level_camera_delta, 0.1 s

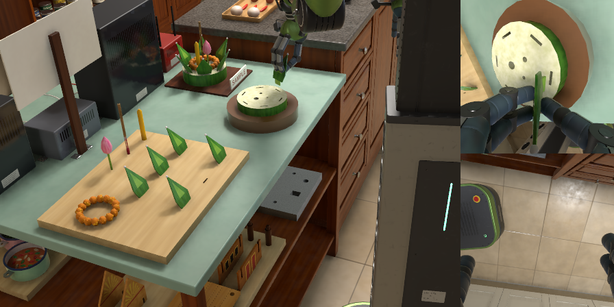R 440 708 1622, 0 100 0, 20 0 98, 126, tips 0 -75 146, 12 74 147, -12 74 147. L 101 763 1621, -37 83 -41, 72 53 44, 3, tips 0 10 144, 12 -10 147, -12 -9 147. Base. Camera 896, -4 55 84, 100 7 0

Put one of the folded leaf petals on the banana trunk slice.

R500500500500500500500 L500503500500500500497t500490496i500510496m500509496 B500500500
